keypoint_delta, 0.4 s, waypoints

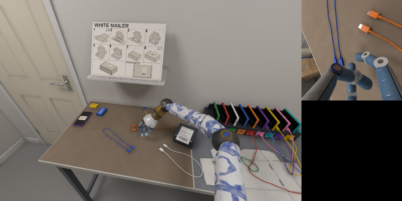R -68 658 563, -62 78 -6, 78 62 8, 24, tips 0 28 102, 14 8 147, -14 8 146. Base. Camera 721, 0 60 80, 100 0 0

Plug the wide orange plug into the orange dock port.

R483512508498498493504503496t500500499i500500500m500500500 B500500500
